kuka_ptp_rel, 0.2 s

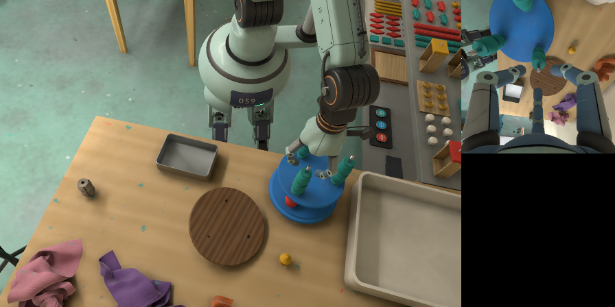R joints -6 15 101 -1 58 42, 461 49 287, 0 -1 -100, 82 -57 0, 47, tips 0 -31 146, 28 16 146, -27 16 146. Torso joints 291. Base. Camera 828 -226 962, -51 12 -85, 13 99 6

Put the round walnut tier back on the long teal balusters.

PTP_REL {A1 5.63, A2 1.31, A3 -3.22, A4 4.65, A5 6.25, A6 -2.72}
GRIP(47.4)
